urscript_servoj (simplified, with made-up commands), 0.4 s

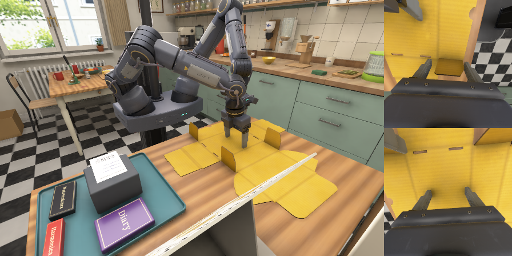R joints -14 65 24 70 -39 59 -37, 537 73 16, 1 14 -99, 100 -6 0, 83. L joints -2 32 5 108 -31 49 -64, 430 179 42, -4 1 -100, -100 6 4, 81. Torso joints 515. Base. Camera 947 -424 419, -72 50 -49, 58 81 -2
right: servoj([-0.2401, 1.1322, 0.4173, 1.2193, -0.6749, 1.0296, -0.6536])
right: rq_move(61)
left: servoj([-0.0406, 0.5612, 0.0952, 1.8824, -0.5361, 0.8636, -1.1154])
left: rq_move(68)
set_torso([0.515])
set_base([0.000, 0.000, 0.0000])

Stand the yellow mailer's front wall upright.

right: servoj([-0.2378, 1.1483, 0.4097, 1.2190, -0.6796, 1.0138, -0.6495])
left: servoj([-0.0483, 0.5539, 0.1222, 1.7347, -0.5028, 0.9801, -1.1660])
left: rq_move(70)
set_torso([0.513])
set_base([0.000, 0.000, 0.0002])
